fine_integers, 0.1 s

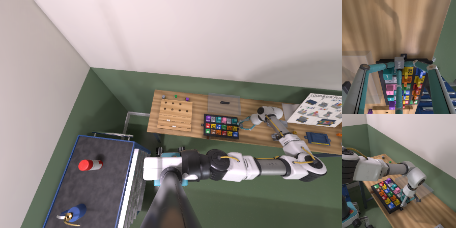R 330 -603 59, 2 26 -97, -79 60 14, 25, tips 0 -20 199, 19 12 199, -13 7 198. Base. Camera 30 -13 1112, 36 0 -93, -1 -100 -1
32986,-60272,5884,-13082,26879,3419,2542,0,-2034,19912,1927,1151,19908,-1251,743,19778,0,0,0

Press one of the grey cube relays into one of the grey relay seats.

33487,-59490,6727,-12238,25020,6193,1072,0,-1650,19819,1481,687,19744,-1229,719,19768,-14,10,-2
